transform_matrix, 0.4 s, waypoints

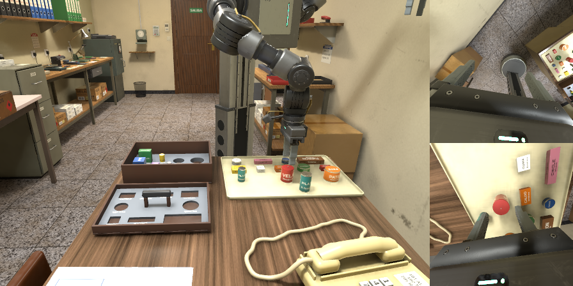R 516 -311 92, 0 0 -100, -83 56 0, 58. L 539 377 567, 0 0 -100, 0 -100 0, 110. Base. Camera 1045 -1031 489, -74 56 -37, 60 80 0
right matrix: -0.564 -0.826 0.000 0.516 -0.826 0.564 -0.002 -0.311 0.002 -0.001 -1.000 0.092; gripper: 0.058
left matrix: 1.000 0.000 -0.001 0.539 0.000 -1.000 0.000 0.377 -0.001 0.000 -1.000 0.567; gripper: 0.110
base: 0.000 0.000 0.000

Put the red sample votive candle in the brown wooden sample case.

right matrix: -0.564 -0.826 0.001 0.516 -0.826 0.564 -0.002 -0.312 0.001 -0.002 -1.000 0.042
left matrix: 1.000 0.001 -0.001 0.538 0.001 -1.000 0.000 0.377 -0.001 0.000 -1.000 0.567
base: 0.000 0.000 0.001
